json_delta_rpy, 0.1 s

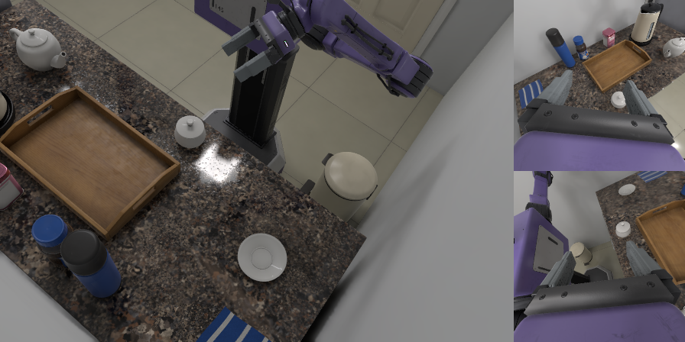R 352 -156 348, 2 84 -54, 98 -11 -14, 94. L 444 223 381, 75 -41 -51, -59 -76 -26, 94. Camera 982 571 1029, -47 -20 -86, -59 79 14

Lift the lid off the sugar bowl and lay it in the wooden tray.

{"left": {"position": {"x": 1.0, "y": -4.9, "z": -13.0}, "rotation": {"roll": 0.3, "pitch": 1.8, "yaw": 0.5}}}
